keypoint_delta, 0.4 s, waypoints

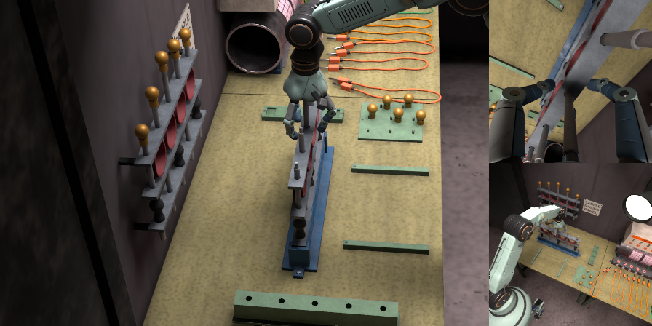R 46 1083 1467, -4 100 0, -98 -4 17, 56, tips 0 -35 147, 31 19 147, -31 19 147. Base. Camera 1319, -5 63 78, 100 8 0

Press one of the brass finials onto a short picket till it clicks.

R500453500483499503516500497t500506499i493496499m507495499 B500500500
